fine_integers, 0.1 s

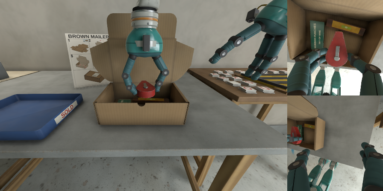R 490 -250 162, 16 34 -93, 17 -94 -31, 126, tips 0 -75 145, 12 75 147, -12 74 147. L 486 -1 101, 0 0 -100, 11 -99 0, 48, tips 0 38 145, 12 -26 147, -12 -28 146. Base. Head 0 26. Camera 197 0 218, 90 0 -44, 0 -100 0
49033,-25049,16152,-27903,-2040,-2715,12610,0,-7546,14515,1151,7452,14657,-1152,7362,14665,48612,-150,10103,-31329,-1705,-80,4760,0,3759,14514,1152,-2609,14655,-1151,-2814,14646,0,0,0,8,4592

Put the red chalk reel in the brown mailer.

49035,-25025,16152,-27892,-2039,-2717,12610,0,-7450,14562,1152,7442,14665,-1151,7316,14634,48529,-2155,6272,-31390,-190,-118,3260,0,1479,14021,1152,-852,14152,-1152,-1051,14211,-3,0,0,-10,4587
